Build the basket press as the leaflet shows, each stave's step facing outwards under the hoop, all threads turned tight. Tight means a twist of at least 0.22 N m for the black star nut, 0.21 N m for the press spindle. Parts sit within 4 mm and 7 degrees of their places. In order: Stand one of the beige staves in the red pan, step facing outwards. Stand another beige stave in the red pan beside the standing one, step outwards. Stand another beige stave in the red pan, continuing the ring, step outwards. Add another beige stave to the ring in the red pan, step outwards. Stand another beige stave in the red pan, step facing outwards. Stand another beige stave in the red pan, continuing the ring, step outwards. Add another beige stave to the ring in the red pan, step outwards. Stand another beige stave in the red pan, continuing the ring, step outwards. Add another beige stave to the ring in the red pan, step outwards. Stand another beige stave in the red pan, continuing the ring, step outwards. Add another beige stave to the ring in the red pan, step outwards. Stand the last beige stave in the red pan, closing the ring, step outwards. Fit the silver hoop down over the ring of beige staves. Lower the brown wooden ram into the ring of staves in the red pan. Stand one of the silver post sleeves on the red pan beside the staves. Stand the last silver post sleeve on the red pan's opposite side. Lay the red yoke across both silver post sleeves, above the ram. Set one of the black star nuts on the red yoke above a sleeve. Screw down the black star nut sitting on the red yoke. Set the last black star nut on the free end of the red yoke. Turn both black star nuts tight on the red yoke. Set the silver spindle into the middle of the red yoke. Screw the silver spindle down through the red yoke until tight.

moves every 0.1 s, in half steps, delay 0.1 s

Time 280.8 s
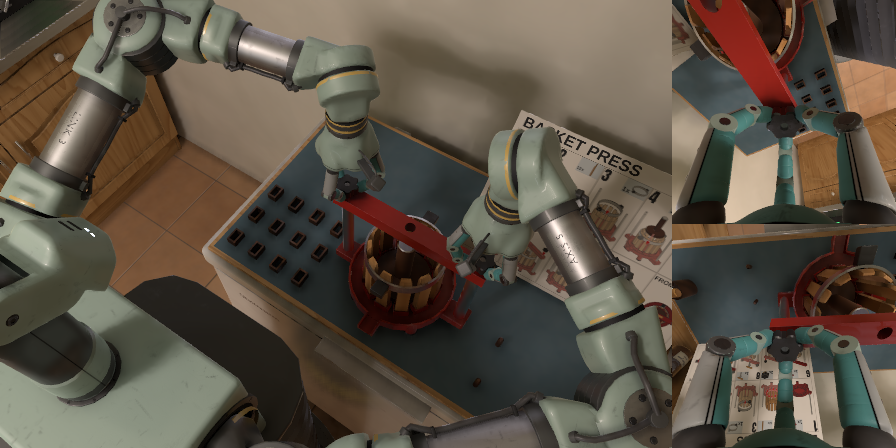C558 R549677347500600500471500596027t500479645i521509646m484513645e567636281 L498677382500600500438500422027t500521645i516488645m480491646e429610397

R492496496498544500500 L494496500502544500500
R492496498498532500500i475487485m518483487 L492496502500532500500i482515488m528511484
R492496496500528500500 L492496502500528500500
R494496498500500500500i474488485m517482487 L494498498500500500500
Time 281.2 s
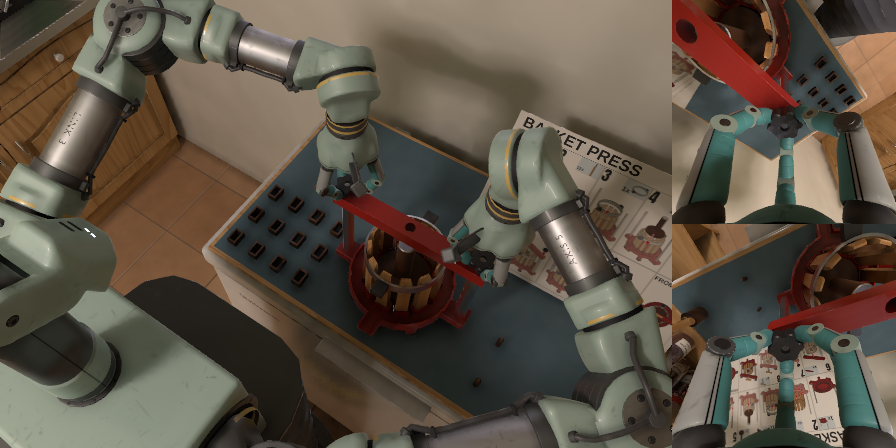C558 R549677347500600500492500600027t500479645i522509646m485513645e567637282 L498677382500600500423500437027t500521645i515487645m479492646e429610397

Li483517488m529510484
Rm516481487
hold
R496496498
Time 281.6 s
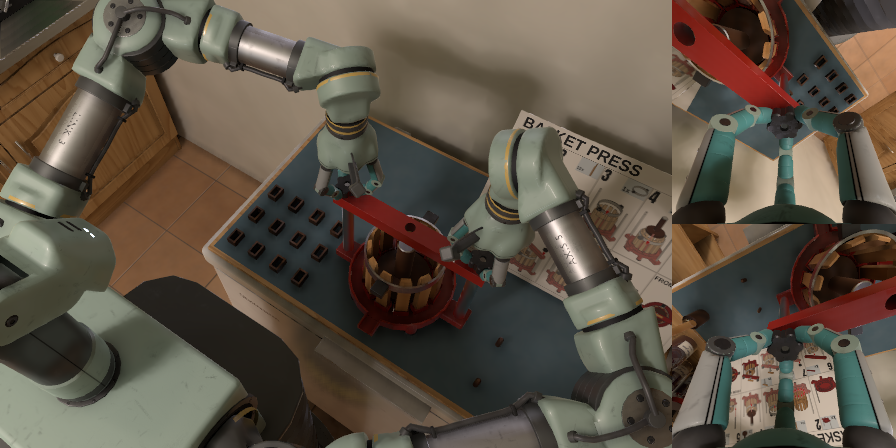C558 R549677347500600500493500600027t500479645i521509646m484512645e567637282 L498677382500600500422500437027t500521645i516488645m479491646e429610396

Ri473488485m516481487
R494496498500512500500 L494496500500512500500
R492494498500530500500 L494496502500530500500
R492494496500548500500 L492496502500546500500t499481491i483518488m529510484
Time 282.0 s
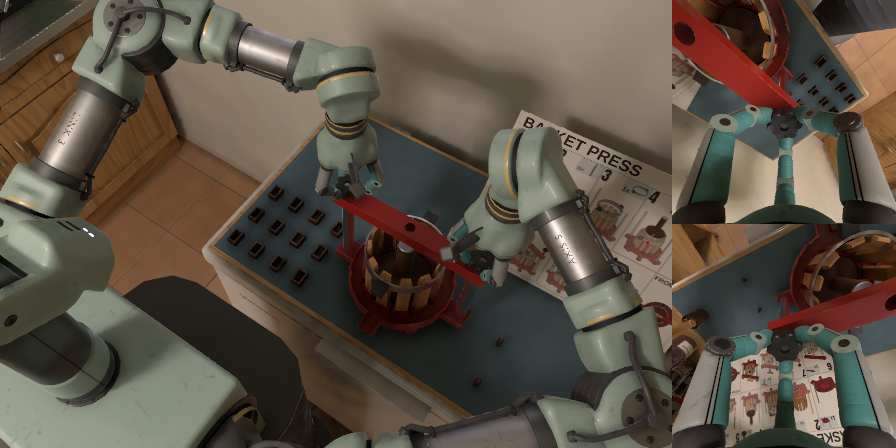C558 R549677347500600500494500600027t500479646i521509646m484512645e567637282 L498677382500600500421500438027t500521645i516487645m479491646e429610396

R492494496500558500500 L492496502500558498500
R496496500500492500500t501519490i473490485m515479487 L496498498500492500500
L496498498
R496496500 Lt499481490i484519488m530508483
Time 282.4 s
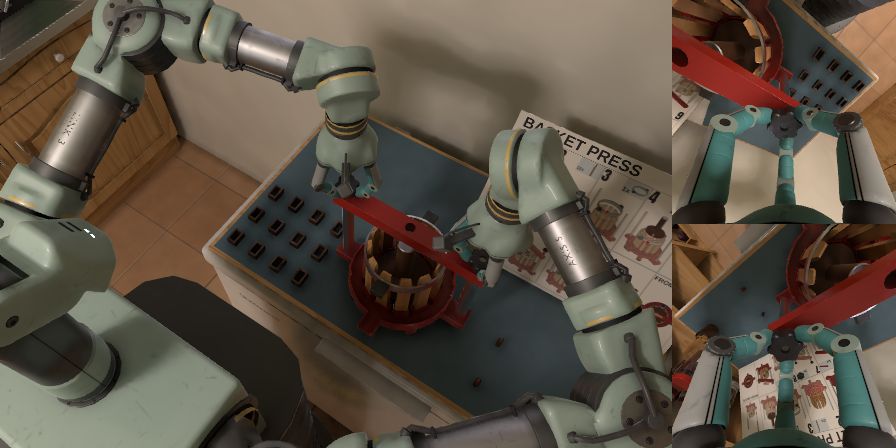C558 R549677347500600500504500600026t500479646i520510645m483511645e567638282 L498677382500600500416500446026t500521645i517489645m480490646e429610396

hold
Lt499482490i481517487m528511483
R498496498500504500500 L496496496500504500500t499482491m527512484
R498496498500518498500 L496496498500518498500
